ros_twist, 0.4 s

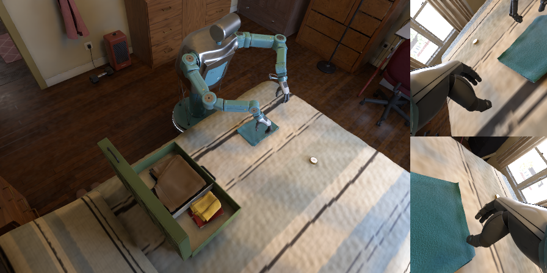R 724 -69 87, 3 -9 -100, 79 62 -3, 46, tips 15 16 124, 21 77 126, 4 77 125. L 625 233 133, -4 0 -100, -99 16 4, 54, tips 15 -13 125, 21 -81 125, 4 -81 125. Base. Camera 1229 -1156 1409, -42 45 -79, 66 75 7

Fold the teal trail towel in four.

right_twist: {linear: {x: -0.049, y: 0.090, z: 0.025}, angular: {x: -0.11, y: 0.00, z: 0.59}}
right_gripper: {position: 0.047}
right_thumb: {thumb_x: 0.000, thumb_y: 0.000, thumb_z: 0.000}
right_index: {index_x: 0.000, index_y: 0.000, index_z: 0.000}
right_middle: {middle_x: 0.000, middle_y: 0.000, middle_z: 0.000}
left_twist: {linear: {x: -0.026, y: 0.015, z: 0.010}, angular: {x: 0.00, y: 0.00, z: 0.03}}
left_gripper: {position: 0.054}
left_thumb: {thumb_x: 0.000, thumb_y: 0.000, thumb_z: 0.000}
left_index: {index_x: 0.000, index_y: 0.000, index_z: 0.000}
left_middle: {middle_x: 0.000, middle_y: 0.000, middle_z: 0.000}
cmd_vel: {linear: {x: 0.000, y: 0.000}, angular: {z: 0.000}}
